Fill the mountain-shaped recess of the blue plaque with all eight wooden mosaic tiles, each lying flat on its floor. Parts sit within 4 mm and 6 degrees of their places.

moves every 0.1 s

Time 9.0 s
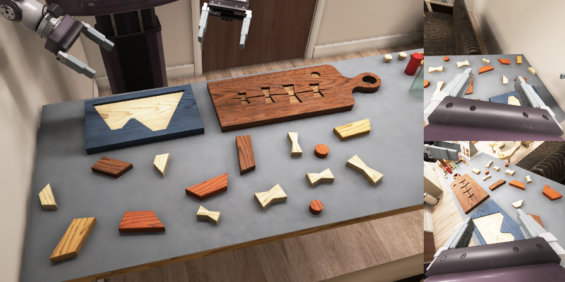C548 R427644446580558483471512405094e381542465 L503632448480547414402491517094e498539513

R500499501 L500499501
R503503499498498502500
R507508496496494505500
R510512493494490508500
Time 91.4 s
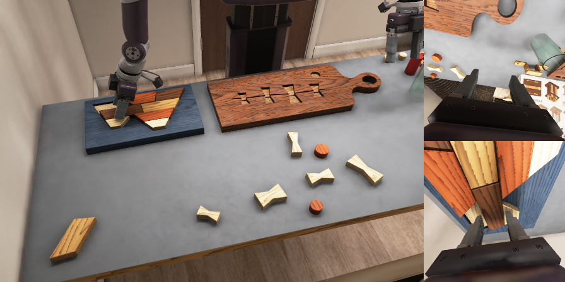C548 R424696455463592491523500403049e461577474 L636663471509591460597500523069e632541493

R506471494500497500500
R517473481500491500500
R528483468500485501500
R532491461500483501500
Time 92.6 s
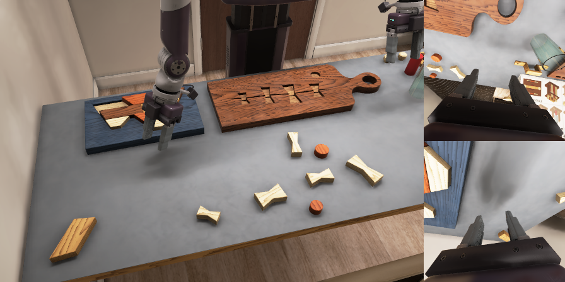C548 R458686413473591469576501435049e485570455 L636663471509591460597500523069e632541493

R507499492
R501499500499499499500
hold
hold
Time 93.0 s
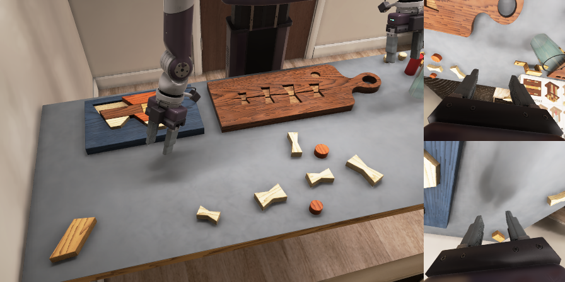C548 R461687409475591467580500440049e485570455 L636663471509591460597500523069e632541493

hold
B501494500
B503483500
B506472500
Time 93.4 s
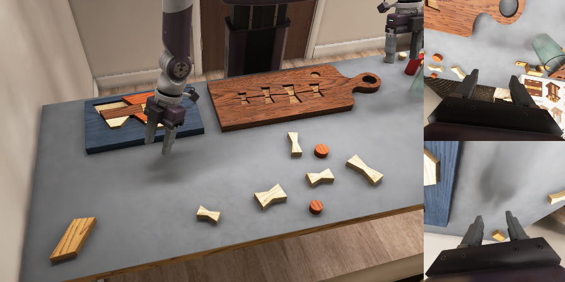C548 R459686408475591467580500440049e482570454 L634664471509591460597501523069e629541492

B508461500
B509452500
B510445500
B512440500
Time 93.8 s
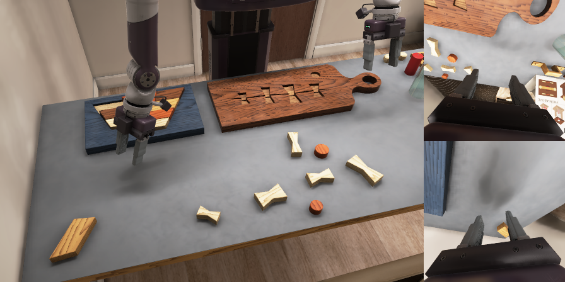C548 R439687399475591467580500439049e463571445 L614663462509591460597500523069e610541483

B512438500
B512438500
B512439500
B511443500
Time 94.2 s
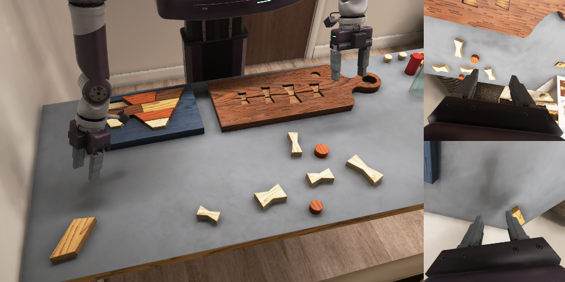C548 R414687388475591467580500440049e438570434 L589663450510591460597500523069e585541472

B510449500
B508458500
B506468500
R504497502 B504478500
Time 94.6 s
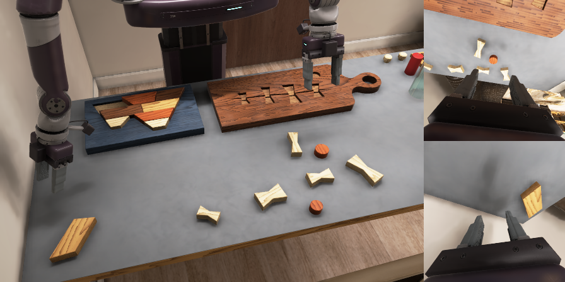C548 R396687380475591467580499440049e421570426 L570663442510591460597500523069e567541464

B502490500
hold
hold
R512499490500495500500 B500500500
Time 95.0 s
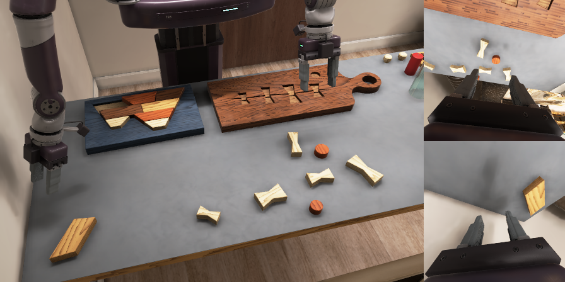C548 R394686379475591467580500440049e418570425 L569663441509591460597500524069e565541463

R522502477499489500512
R529504468499485501500
R533505464499484501510
R534508464499484500500
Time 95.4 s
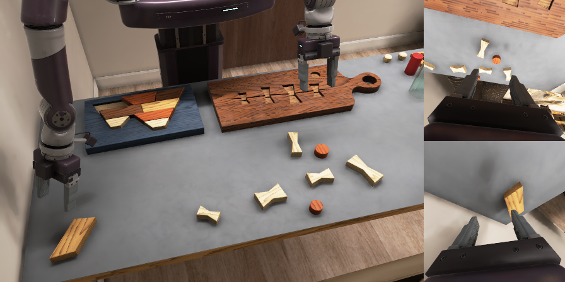C548 R406688366481590462590500456071e424574419 L568663441510591460597500523069e564541463

R531511464499485500500
R519518472499490500500
R506522482
R500515490
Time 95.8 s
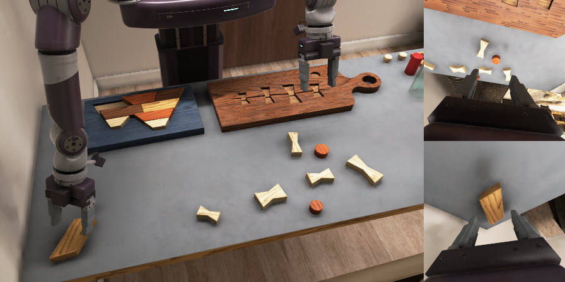C548 R415695355487590459595501470071e428583412 L569663441509591460597500523069e564541463

R499505496
hold
hold
hold
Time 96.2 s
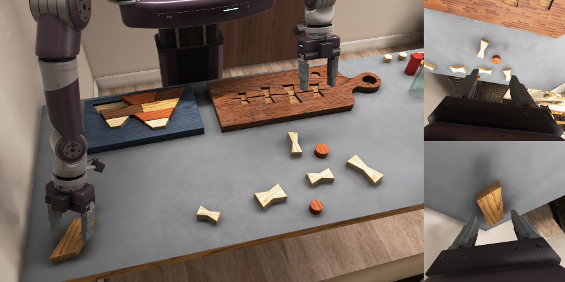C548 R414698353487590459595500470071e428585412 L569663441509591460597500523069e564541463

hold
R498506498500499500492
R497511496500499500489
R498508497
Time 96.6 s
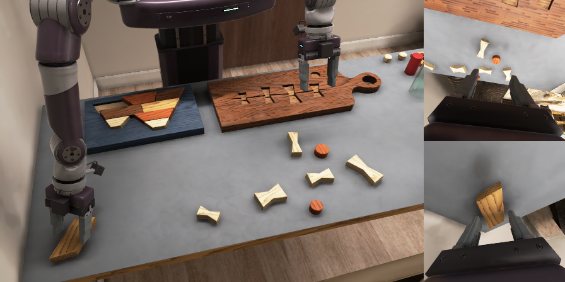C548 R414700352487590459596500471060e427588411 L569663441509591460597500523069e564541463

R499503499
hold
hold
hold
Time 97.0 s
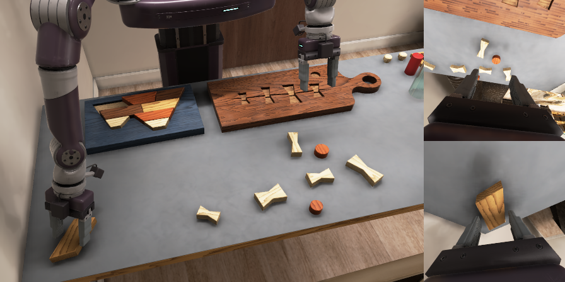C548 R413701351487590459596500471060e427589410 L569663441509591460597500523069e564541463

R500499501500500500460
R500499501500500500460
R501499502500500500460
R501499502500500500490
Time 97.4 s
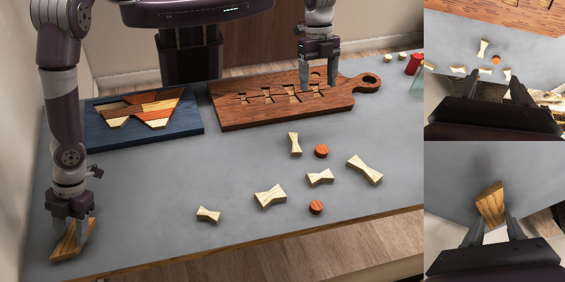C548 R413701351487590459596500471046e427589410 L569663441509591460597500523069e564541463

R500499502500500500490
R500499502500500500490
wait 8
R502485504500498500500
R504472507500496500500
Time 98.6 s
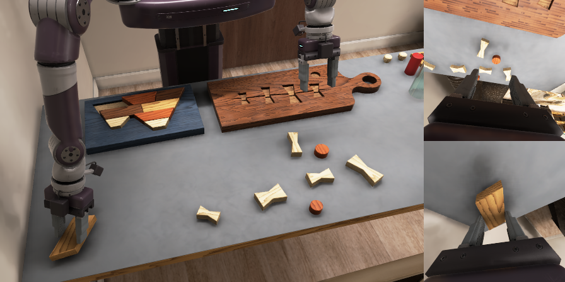C548 R414697351488590458596500473046e427587411 L569663441509591460597500523069e564541463

R508474512500492500500
R512484517500488500500
R514489519500486500500
R515492521500484500500
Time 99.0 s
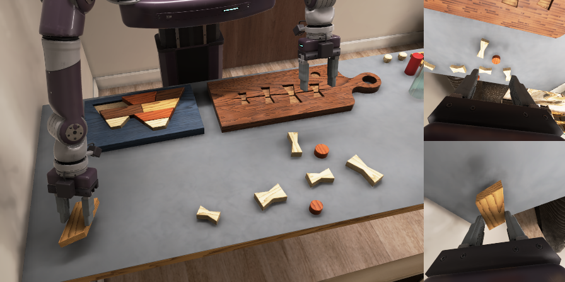C548 R419691358495590457600501491046e429582421 L569663441509591460597500523069e564541463

R516493523500482500500
R517494523500482500500
R517494523501482499500
R518495523501482499500e502500523
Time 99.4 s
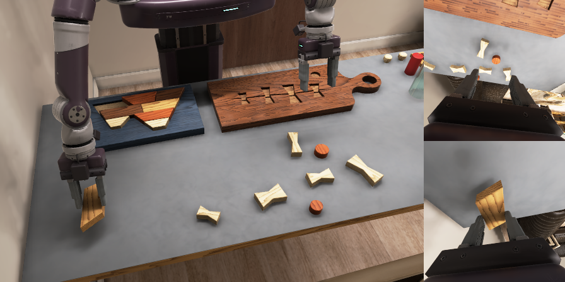C548 R427688368507590458598500518046e431584437 L569663441509591460597500523069e564541463

R517495523500482500500e502496518
R517495523500482500500e501491511 Le501500499
R517495523500482499500
R517496524500481499500
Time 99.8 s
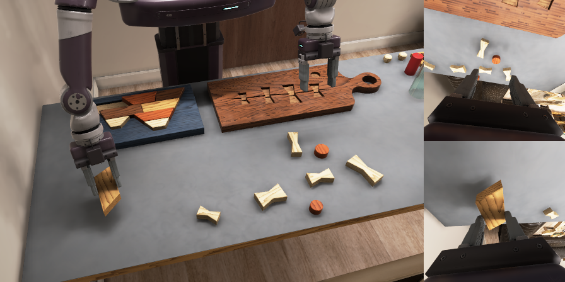C548 R433687377517590460591501540046e432581443 L569663441509591460597500523069e565541463

R517496524500481500500
R517496523500482500500
R517497524501482500500
R517497524501482500500
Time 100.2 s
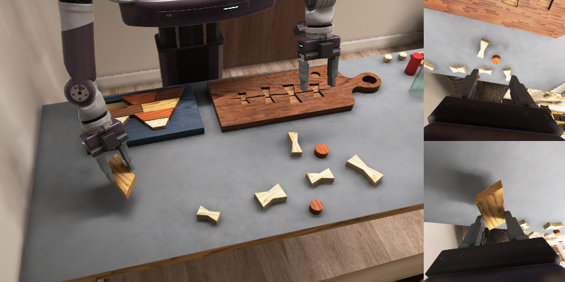C548 R441686388528590467575501567046e432576444 L569663441509591460597500523069e564541463

R516496523500482499500
R516496524500481499500
R516497525500481500500
R516497524500482500500
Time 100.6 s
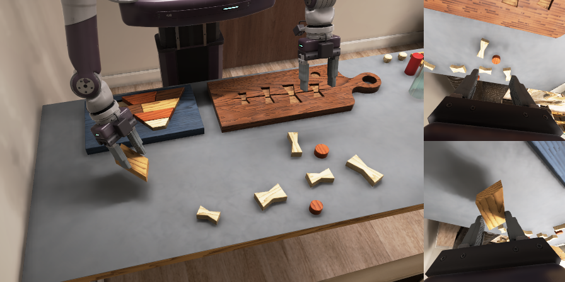C548 R448684399536590476553501585046e433572445 L569663441509591460597500523069e564541463

R517497524501482499500
R516497524501482500500
R515497524500482500500
R515497524500482499500
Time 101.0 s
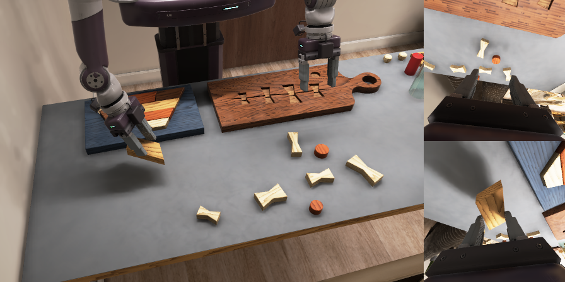C548 R455684409541590487528501596046e435569446 L569663441509591460597500523069e564541463

R512498519500486499500
R506498510500493500500
hold
R500499501
